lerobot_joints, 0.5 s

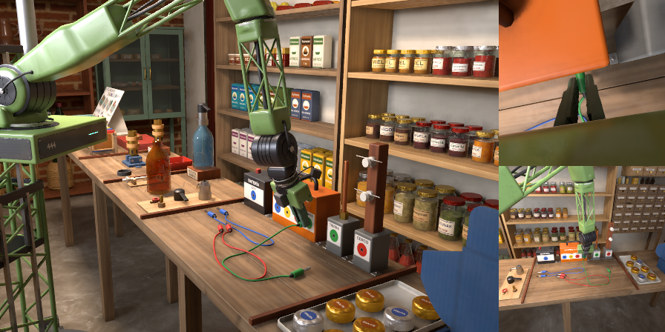R joints 2 59 112 -65 -20 20, 867 43 45, 30 29 -91, 70 -71 0, 13. Torso joints 816. Base. Camera 1014 -1152 501, -24 94 -24, 97 25 0
{"j1.pos": 2.1, "j2.pos": 59.0, "j3.pos": 111.8, "j4.pos": -65.1, "j5.pos": -19.6, "j6.pos": 19.9, "grip.pos": 13, "t1.pos": 815.7, "forward.pos": 0.0, "left.pos": 0.0, "turn_left.pos": 0.0}

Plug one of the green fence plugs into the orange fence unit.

{"j1.pos": 2.2, "j2.pos": 59.1, "j3.pos": 111.9, "j4.pos": -64.6, "j5.pos": -20.2, "j6.pos": 19.3, "grip.pos": 27, "t1.pos": 815.6, "forward.pos": -0.1, "left.pos": 0.0, "turn_left.pos": 0.0}
